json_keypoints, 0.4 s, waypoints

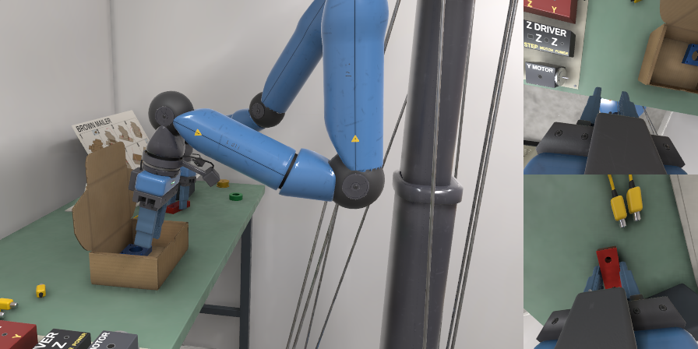R 542 -385 18, 4 14 -99, 95 -30 0, 33. L 388 224 161, 21 1 -98, 2 -100 0, 35. Base. Camera 73 984 478, 14 -96 -24, -99 -15 3
{"right": {"points": [537.0, -401.3, 136.7, 517.0, -377.0, 18.0, 567.2, -392.7, 18.0]}, "left": {"points": [363.0, 223.5, 278.4, 388.8, 197.0, 161.0, 387.5, 251.7, 161.1]}, "base": [0.0, 0.0, 0.000]}

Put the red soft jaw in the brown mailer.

{"right": {"points": [536.5, -401.2, 136.4, 531.9, -381.8, 17.7, 551.1, -387.6, 17.6]}, "left": {"points": [363.6, 223.6, 278.1, 389.4, 197.1, 160.7, 388.0, 251.8, 160.9]}, "base": [0.0, -0.1, 0.000]}
